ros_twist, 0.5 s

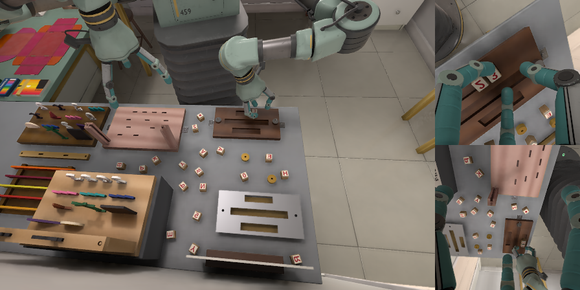R 380 -201 280, 0 0 -100, -77 64 0, 142, tips 0 -82 147, 71 41 147, -71 41 147. L 365 150 56, 10 35 -93, 23 90 36, 39, tips 0 27 147, 23 -14 146, -23 -14 146. Base. Camera 812 -42 640, -49 3 -87, 18 98 -7

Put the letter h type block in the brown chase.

right_twist: {linear: {x: 0.001, y: 0.000, z: -0.001}, angular: {x: 0.00, y: 0.00, z: 0.00}}
right_gripper: {position: 0.142}
right_thumb: {thumb_x: 0.000, thumb_y: 0.000, thumb_z: 0.000}
right_index: {index_x: 0.000, index_y: 0.000, index_z: 0.000}
right_middle: {middle_x: 0.000, middle_y: 0.000, middle_z: 0.000}
left_twist: {linear: {x: 0.240, y: 0.018, z: 0.007}, angular: {x: -0.18, y: 0.04, z: 0.09}}
left_gripper: {position: 0.038}
left_thumb: {thumb_x: 0.000, thumb_y: 0.000, thumb_z: 0.000}
left_index: {index_x: 0.000, index_y: 0.000, index_z: 0.000}
left_middle: {middle_x: 0.000, middle_y: 0.000, middle_z: 0.000}
cmd_vel: {linear: {x: 0.000, y: 0.000}, angular: {z: 0.000}}
